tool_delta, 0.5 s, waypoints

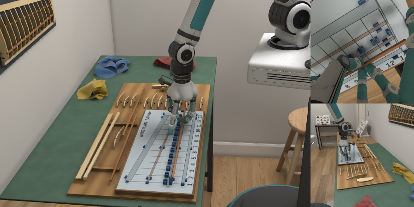R 59 782 1397, 0 100 0, 99 0 -16, 5, tips 0 -9 146, 104 -33 136, 7 9 147, -7 9 147, -100 -33 140. Base. Camera 840, -2 46 89, 100 5 0

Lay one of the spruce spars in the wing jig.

R498499515500499501495t500507496i500500500m497495497r503496497l498499499 B500500500
